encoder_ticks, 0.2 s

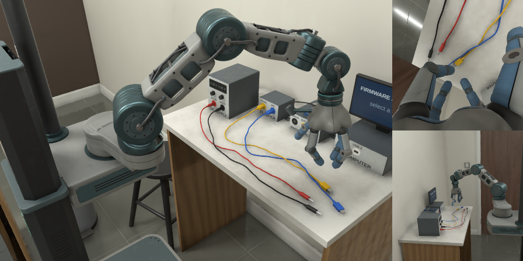R joints 83 -60 43 73 17 61 -26, 503 -407 104, -3 -14 -99, 98 -20 0, 25, tips 0 -22 158, 123 0 138, 0 22 158, -33 0 157. Torso joints 581. Base. Camera -217 -859 701, 47 71 -53, 81 -58 -5
2991,1367,2543,2880,2237,2739,1749,25,0,-22,158,123,0,138,0,22,158,-33,0,157,581,0,0,2048

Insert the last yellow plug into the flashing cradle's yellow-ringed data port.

3016,1338,2582,2860,2228,2721,1763,25,0,-22,158,126,0,135,0,22,158,-33,0,157,582,0,0,2048
